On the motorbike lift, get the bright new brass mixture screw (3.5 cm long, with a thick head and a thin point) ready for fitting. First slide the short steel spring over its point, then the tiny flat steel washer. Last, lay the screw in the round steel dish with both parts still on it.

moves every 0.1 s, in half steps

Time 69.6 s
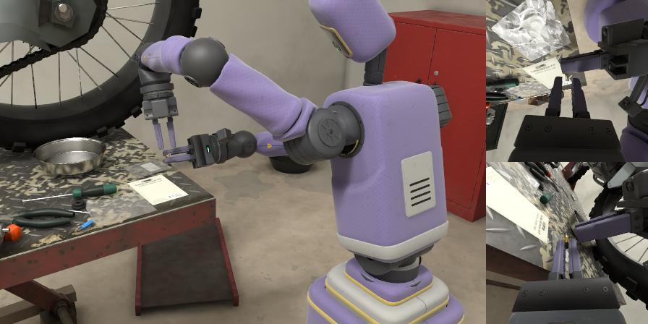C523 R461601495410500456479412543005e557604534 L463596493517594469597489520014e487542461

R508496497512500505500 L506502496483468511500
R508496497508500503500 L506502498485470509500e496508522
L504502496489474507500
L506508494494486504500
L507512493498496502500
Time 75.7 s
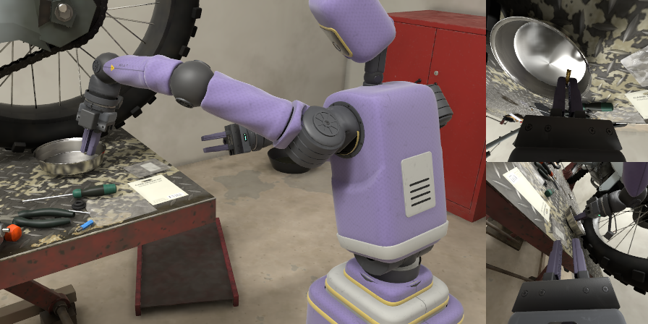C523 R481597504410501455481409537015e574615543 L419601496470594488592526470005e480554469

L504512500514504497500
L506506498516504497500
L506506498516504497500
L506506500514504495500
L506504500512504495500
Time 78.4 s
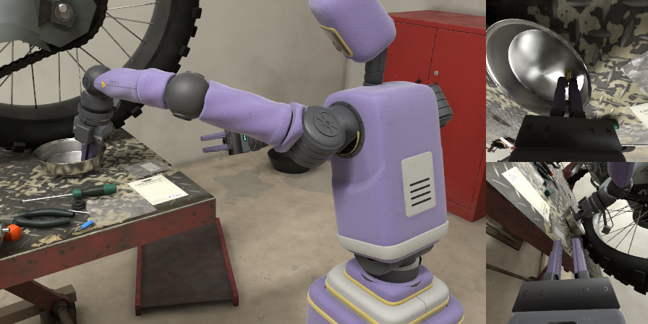C523 R480597505410501455481409537015e573615543 L419606496475597508592526470005e479557461

hold
hold
hold
hold
L508496497
L512486497
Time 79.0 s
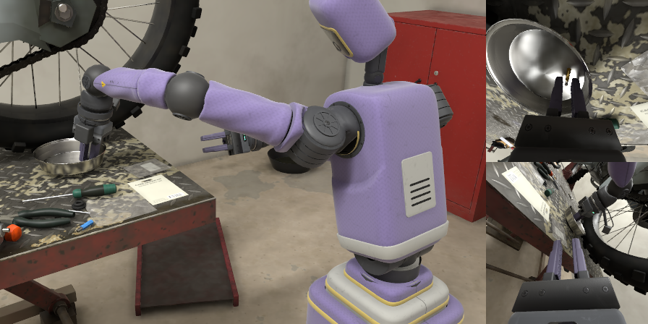C523 R480597505410501455481409537015e573615543 L419605496475597508592526470012e479557461

L516468495
L517454493
L525446492
L533442491
L539446489
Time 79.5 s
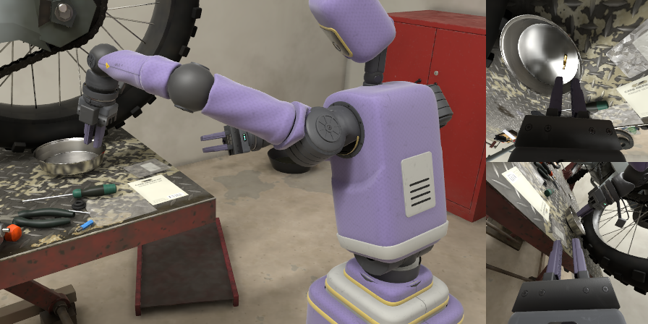C523 R480597505411500455481409537015e573615543 L424593494475596508592526470012e481552457

L541454489e515476481
L537466491
L531474491
L520486494
hold
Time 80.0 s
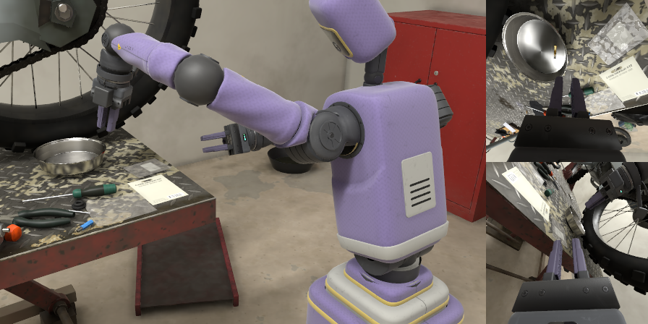C523 R480597505411501455481409537015e573615544 L431585492475596508592526470012e485548450

hold
hold
hold
hold
hold
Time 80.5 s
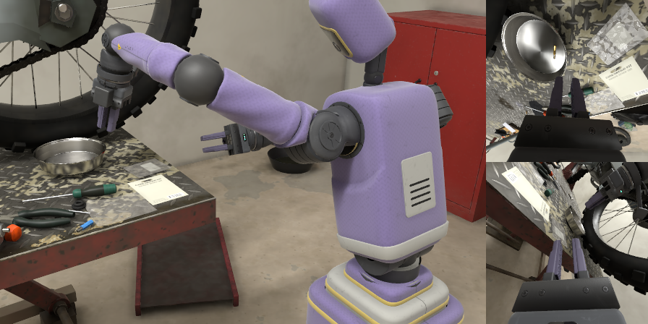C523 R480597505410501455481409537015e573615543 L431585493475597508592526470012e485548451

hold
hold
hold
hold
hold
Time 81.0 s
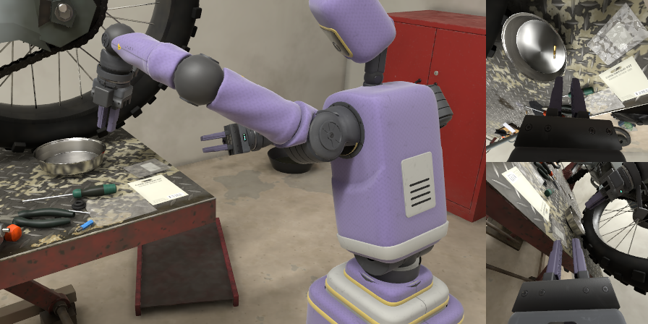C523 R480597505410501455481409537015e573615543 L431585493475597508592526470012e485548451

done
